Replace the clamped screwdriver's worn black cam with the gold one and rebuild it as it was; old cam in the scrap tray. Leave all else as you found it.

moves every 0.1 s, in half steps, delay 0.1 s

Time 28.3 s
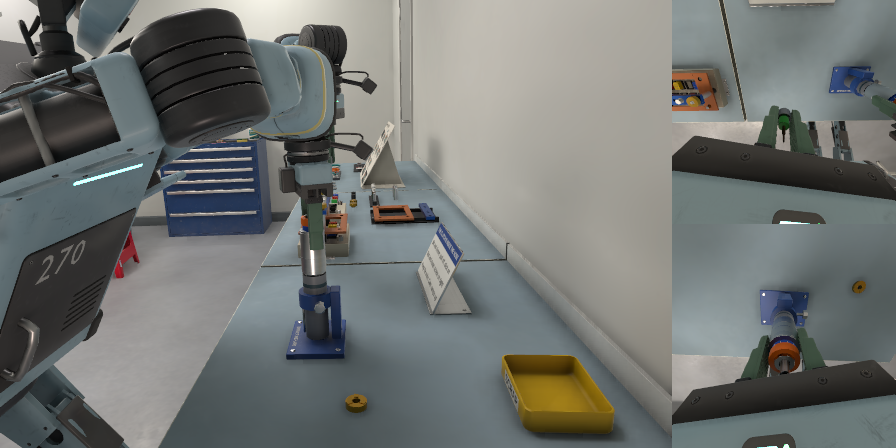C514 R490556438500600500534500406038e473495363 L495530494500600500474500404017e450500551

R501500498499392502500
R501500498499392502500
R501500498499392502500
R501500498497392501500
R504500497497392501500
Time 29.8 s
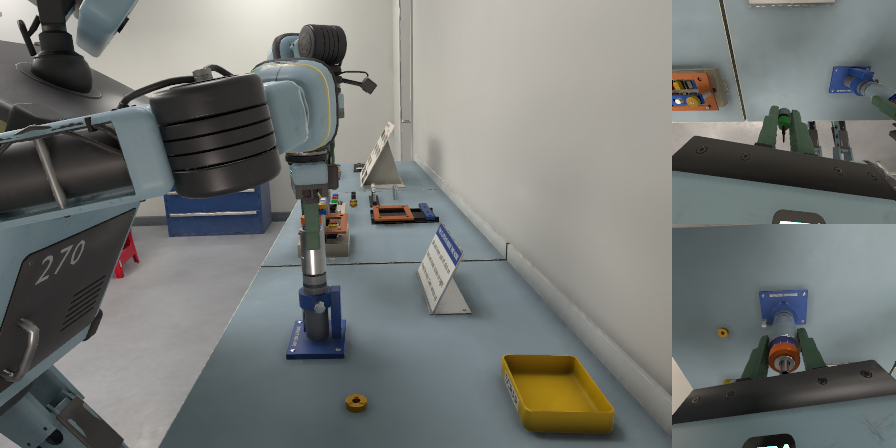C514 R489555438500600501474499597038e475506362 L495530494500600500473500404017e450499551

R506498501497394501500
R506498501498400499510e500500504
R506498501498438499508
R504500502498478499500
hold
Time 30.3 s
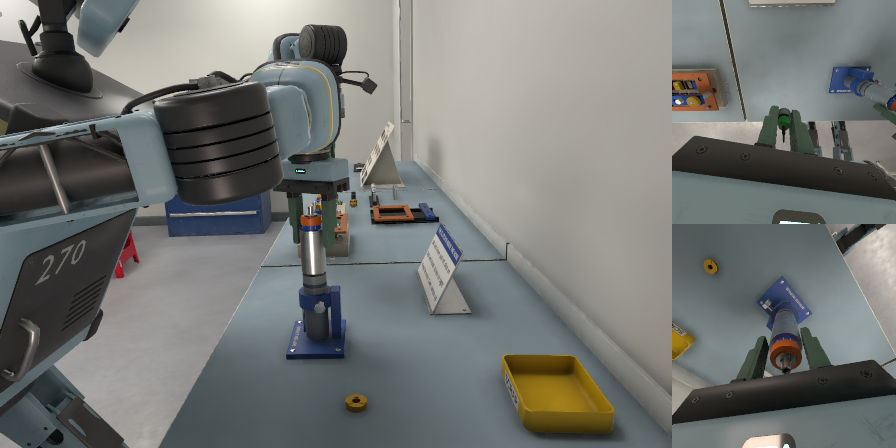C514 R490555438500600500414500550046e475508363 L495530494500600500474500404017e450499551

R500500500500508500500
R500500500500546500500
R500500500500586500500
R500500500500604500500
R500500500500606500500
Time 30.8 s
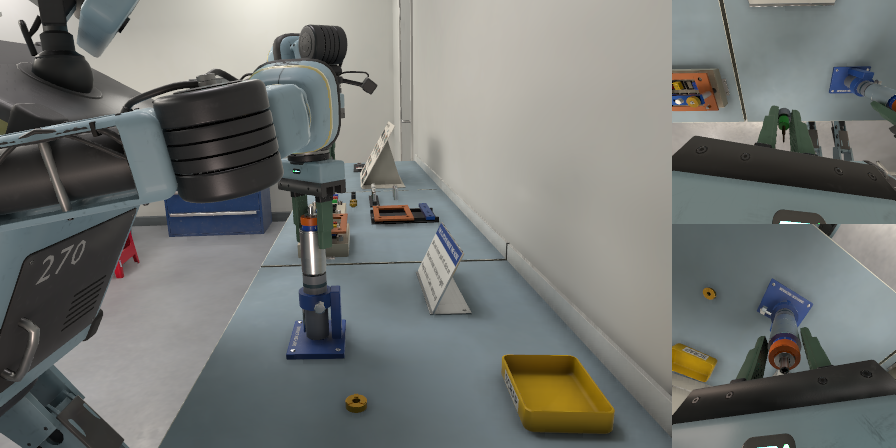C514 R490555438500600500443500582046e475507363 L495530494500600500474500404017e450499551

R500500500500606500500
R500500500500608500500e498486499
R500500500499608497500
R500498500499608497500
R500498500500608500500
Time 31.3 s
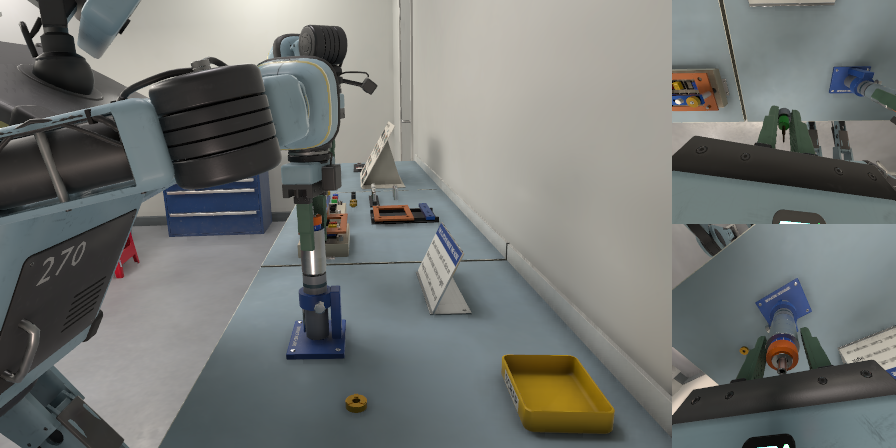C514 R490555438500600499539500592046e475504363 L495530494500600500473500404017e450500551

R500500500502608501500
R500502500501608498500
R500500500499608497500
R498500499501606498500e496482498
R500500500501606498500
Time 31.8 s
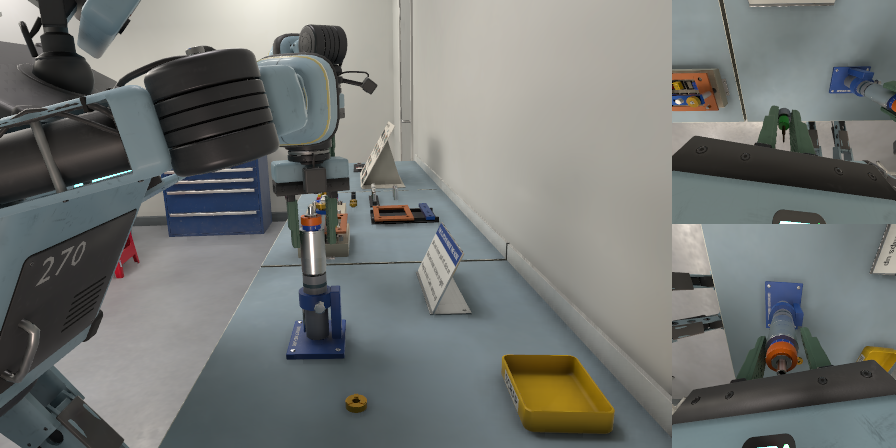C514 R490555438500600500599500515046e474502363 L495530494500600500474500404017e450500551

R500500500500608500500
R500500500500608500500
R500500500501608498500
R500500500501608498500
R500500500500606500500e494478503
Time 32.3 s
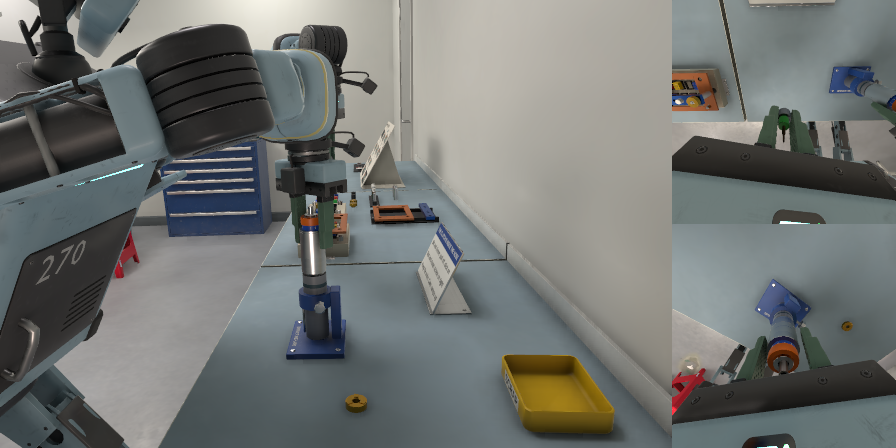C514 R490555438500600500565500424046e473498363 L495530494500600500473500404017e450499551

R500500500500608500500
R500500500499608497500
R500500500499608497500
R500500500500608500500
R500500500500600500500
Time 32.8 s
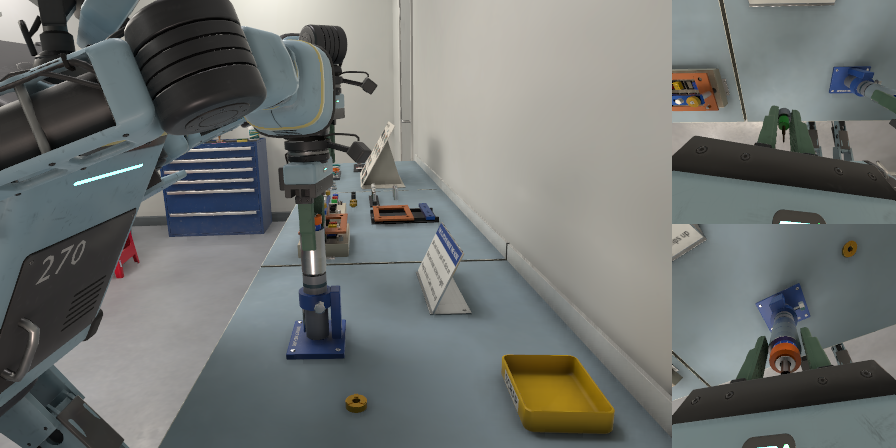C514 R490555438500600500469500405046e472492364 L495530494500600500474500404017e450499551

R500500500500562500500
R500498500500522500500
hold
R500500500
R500500500500500500460
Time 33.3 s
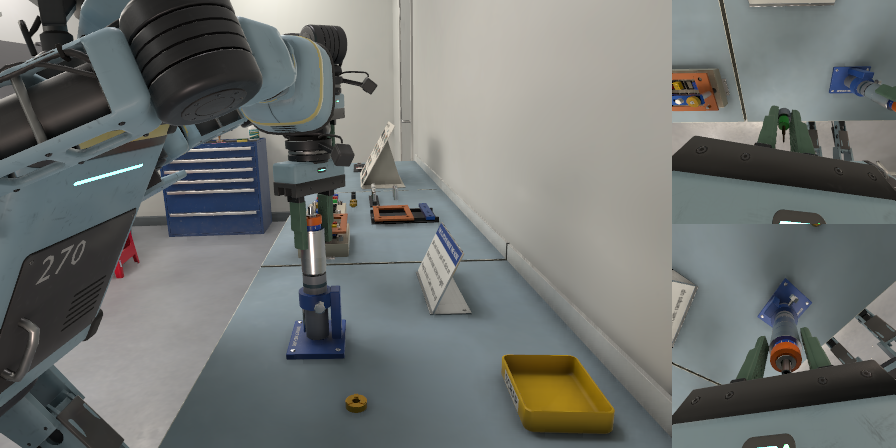C514 R490555438500600500436499423046e471489365 L495530494500600500473500404017e450499551

R500500500500500500460
R502500501501500498460
hold
R502500501500492500500
R501500503500454500500
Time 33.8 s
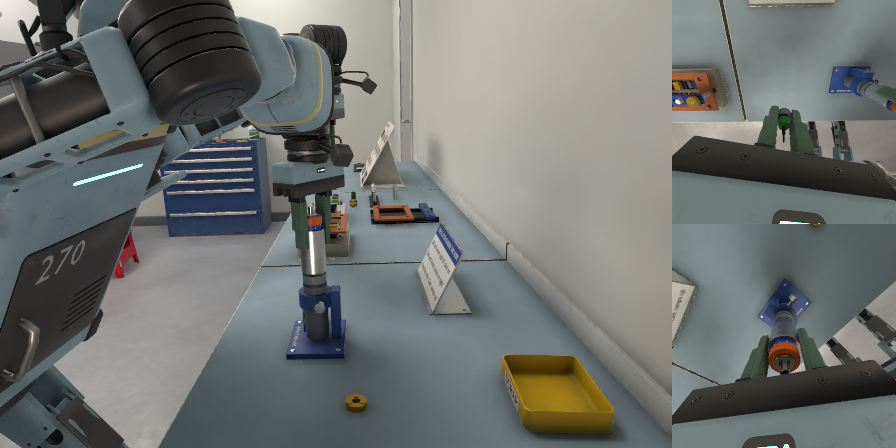C514 R490555437500600500436500423038e471489364 L495530494500600500473500404017e450499551

R501500503500414500500
R501500503501394503500
R502500501501390503500e505514496
R500500500499392502500
R500500500499392502500
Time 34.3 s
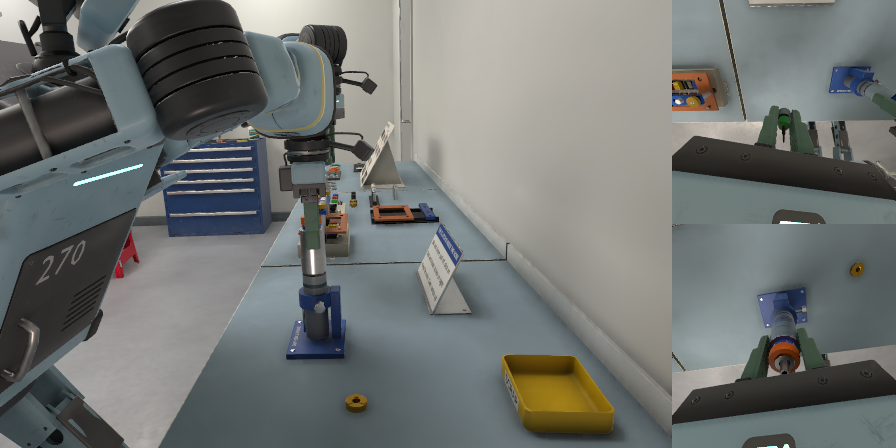C514 R490555438500600500514500401038e472493364 L495530494500600500474500404017e450499551

R500500500499392502500
R501500498499392502500
R501500498499392502500
R501500498499392502500
R502500496497392501500
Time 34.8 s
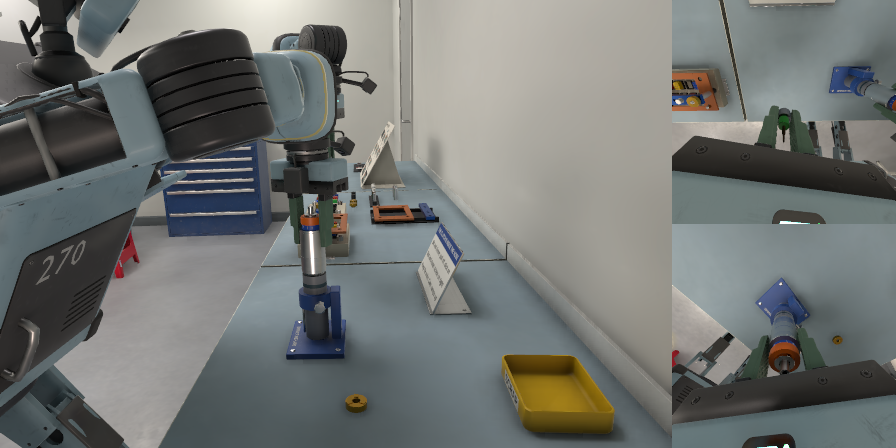C514 R490555438501600501592500461038e474498363 L495530494500600500474500404017e450499551

R504500497497392501500
R504500497497392501500
R504500497497394501500e501504503
R504500497497392501500
R505500498497392501500
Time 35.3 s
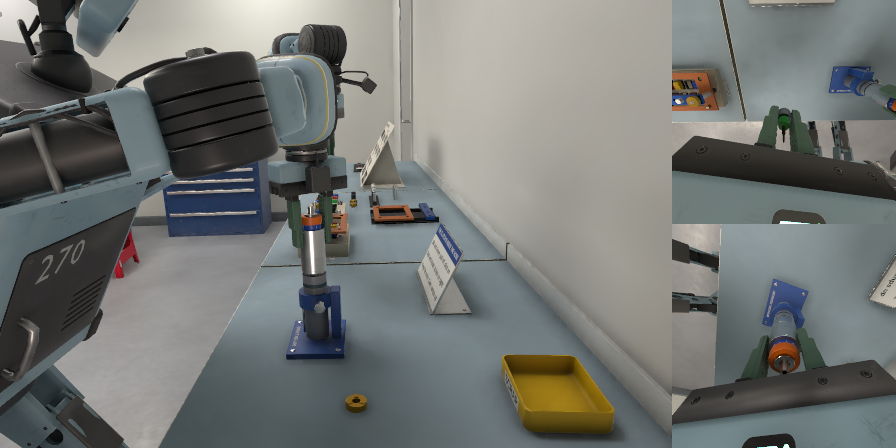C514 R489555438501600501582499557038e474502363 L495530494500600500473500404017e450499551

R505500498497394501500
R505500498497394501500
R505500498497392501500
R507500499497392501500
R507498499497392501500
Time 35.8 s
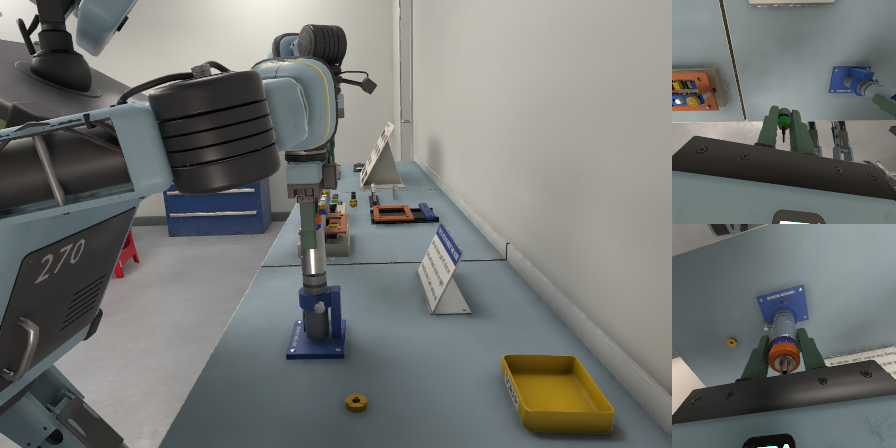C514 R489555438500600501484499599038e475506362 L495530494500600500473500404017e450499551

R506498501497392501500
R506498501497392501500
R504500500498400499500
R504496500501438498500
R504494502501478498500
